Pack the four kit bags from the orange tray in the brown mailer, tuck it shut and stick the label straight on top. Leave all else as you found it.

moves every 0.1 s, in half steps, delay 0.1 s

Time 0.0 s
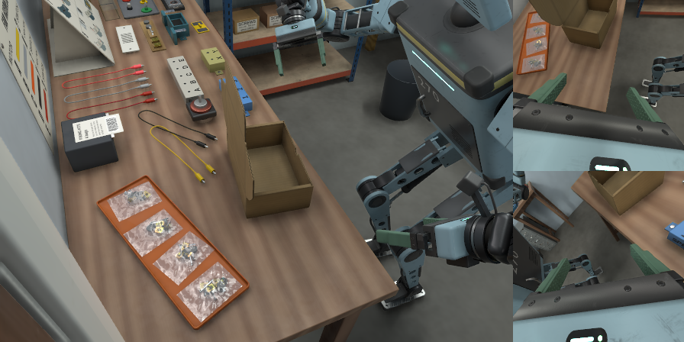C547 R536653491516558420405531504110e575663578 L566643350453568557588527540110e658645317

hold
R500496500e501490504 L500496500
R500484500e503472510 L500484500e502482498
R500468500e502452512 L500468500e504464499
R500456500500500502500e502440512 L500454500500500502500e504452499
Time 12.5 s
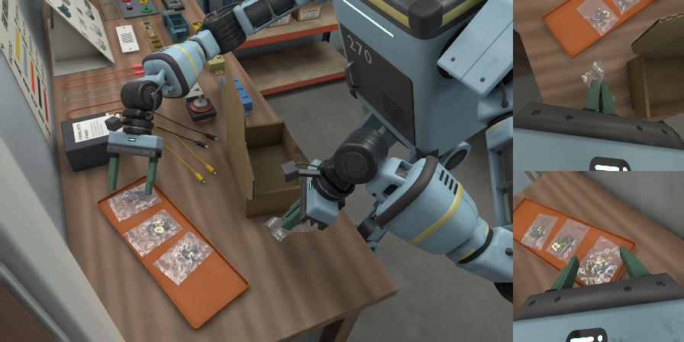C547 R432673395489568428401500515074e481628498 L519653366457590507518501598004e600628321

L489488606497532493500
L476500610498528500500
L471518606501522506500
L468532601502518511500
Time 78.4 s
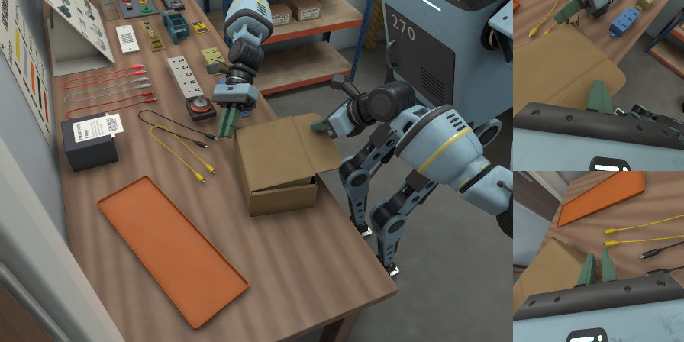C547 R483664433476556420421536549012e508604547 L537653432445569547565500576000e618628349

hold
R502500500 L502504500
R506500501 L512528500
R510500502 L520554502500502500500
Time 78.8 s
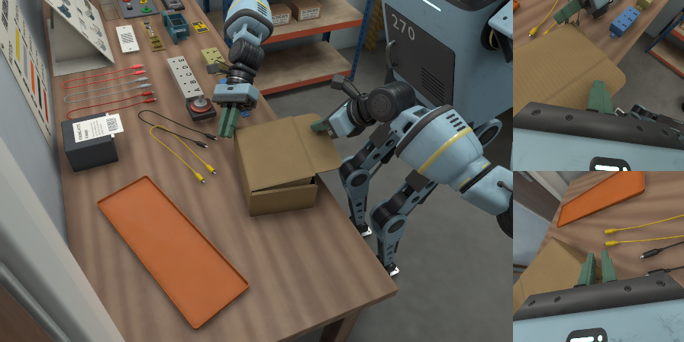C547 R484664433476556420421536549012e508604547 L538655432445569547565500576000e620629349

R508500502 L514564501
L500560498
L487550495
L479540494
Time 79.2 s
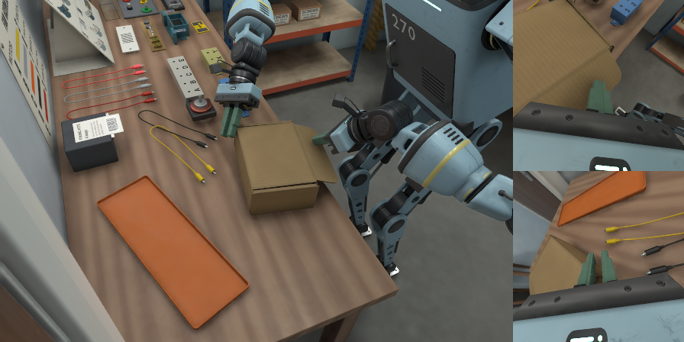C547 R485664433476556420421536549012e508605548 L539666433445569548566500575000e624633351

L473524493
L471516492
L469512490
L469508490
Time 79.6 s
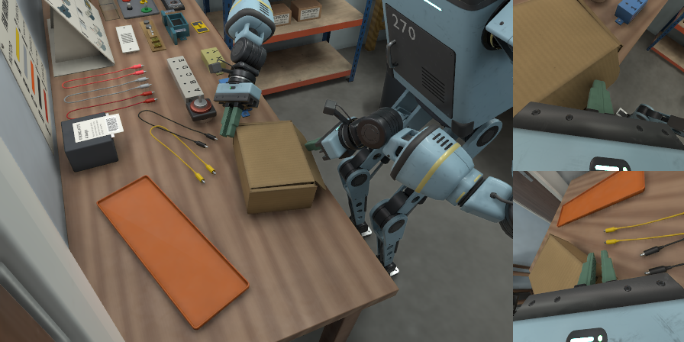C547 R484664433476556421421536550011e508605548 L535668432446569548566500575000e621634352

L471500492
L476490495
L480476498e482488497
L484460501
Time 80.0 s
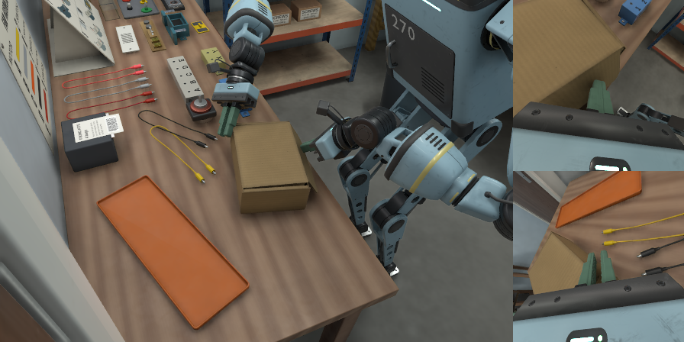C547 R483664433475556421421536550010e508605548 L532667431447570547566499575000e618633352

L486450499
L484448499
L476450497
L474454499
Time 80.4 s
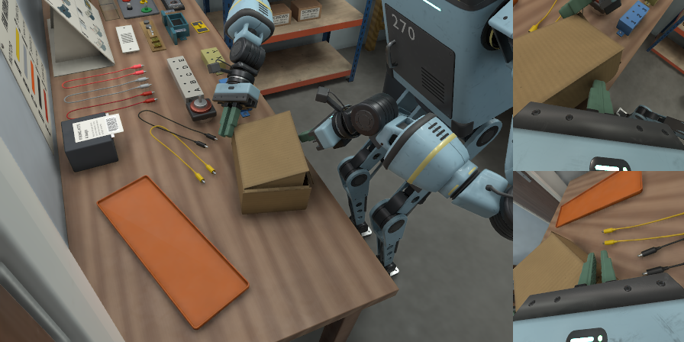C547 R484664433475556421421536550011e508605548 L530657430446570547566500575000e615629351

L472462497
L470472496
L474490495
L480506498
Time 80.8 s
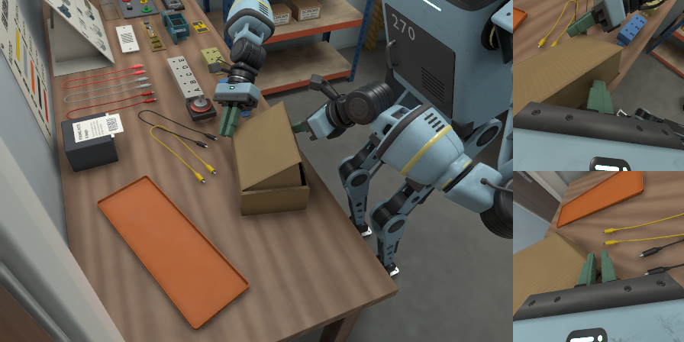C547 R484664433475556421421536550011e508605548 L525651430446570547566500575000e611627351

L492522498
L506534501
L512538502
L514534503
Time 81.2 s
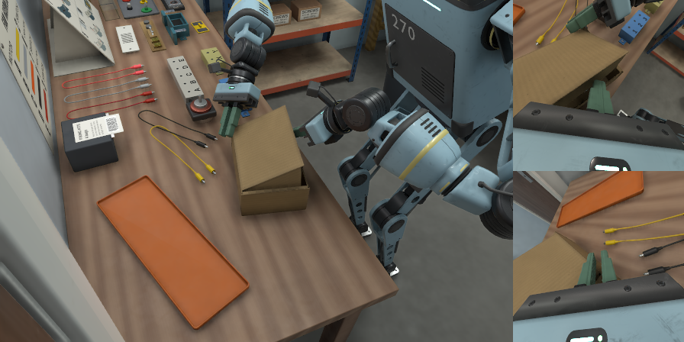C547 R484664433475556421421536550011e508605548 L526657430446569547566500575000e613630352

L512522502
R505502497 L509508504
R499496496 L519496506
R491484496502498500500 L531484508
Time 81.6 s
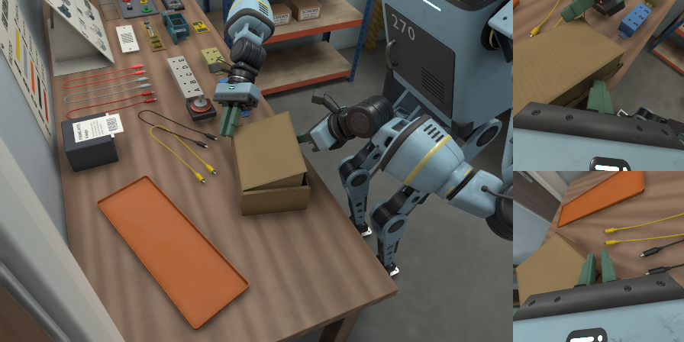C547 R484664433476556420421536549012e508604548 L530660431446569547566500575000e616631352

R485456495504490511500 L526448505e501476486
R484432497508482524500e490410486 L510414502e481460484
R490412498508480530500e496392489 L502396502
R498410500509482526500e502394488 L502404502
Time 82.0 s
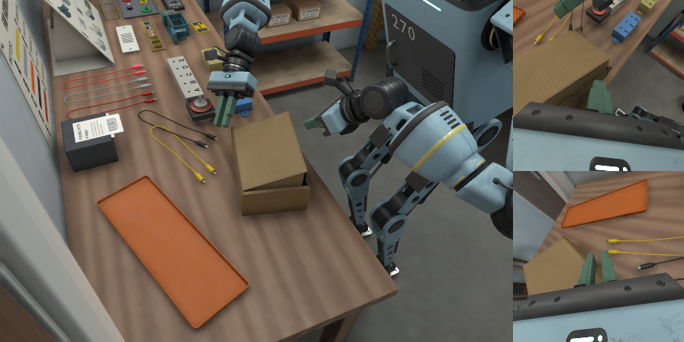C547 R481650432476556420412522542012e507588546 L533644431445569547566500575000e613624349

R502442500505488515500 L502440502
R502480500 L500478500
L498498500
R498500498500500500500
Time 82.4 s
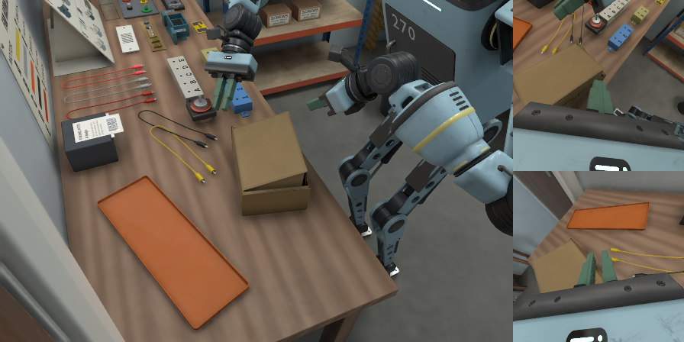C547 R481642432477556421408515537012e507579545 L533636431446570547566500575000e610621348

hold
hold
hold
hold
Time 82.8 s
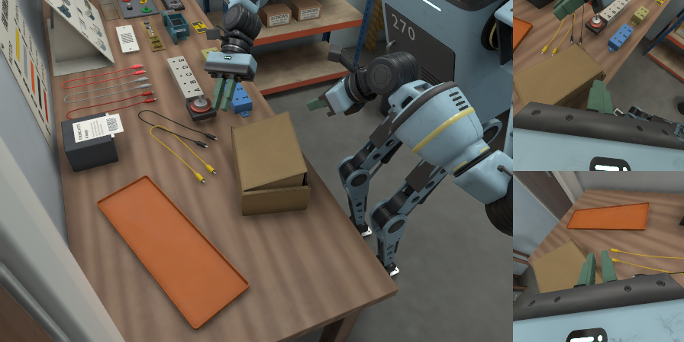C547 R481643432477556421408515537012e507579545 L533636431446570547566500575000e610621348

hold
hold
hold
hold
hold
